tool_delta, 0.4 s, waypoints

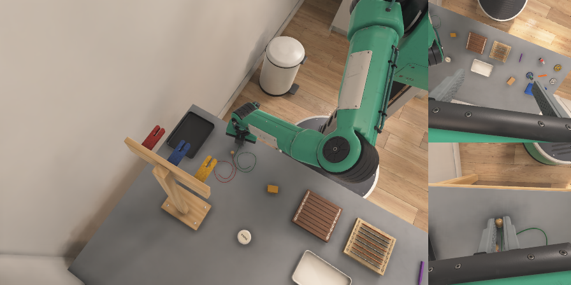R 97 1018 436, 1 100 0, 94 -1 -34, 12. L 535 373 162, 0 100 0, 93 0 -38, 110. Camera 1836, 0 92 39, 100 1 0

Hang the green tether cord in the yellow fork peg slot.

R476500349501493508488 L500500500500500500500
